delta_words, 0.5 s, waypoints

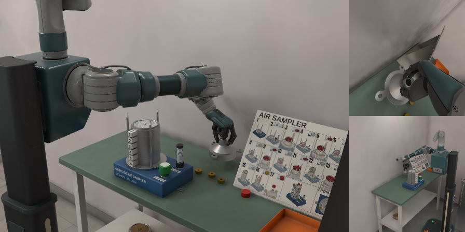R 193 656 1466, 1 100 1, 91 0 -42, 28, tips 15 26 124, 24 68 125, 6 69 125, -10 41 57, -21 41 52. Base. Camera 772, 0 35 94, 100 1 0

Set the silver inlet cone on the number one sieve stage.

R left 77 up 93 near 17 ccw 15 close 15t502525492i498488497m500485495r499501500l500501499 B500500500
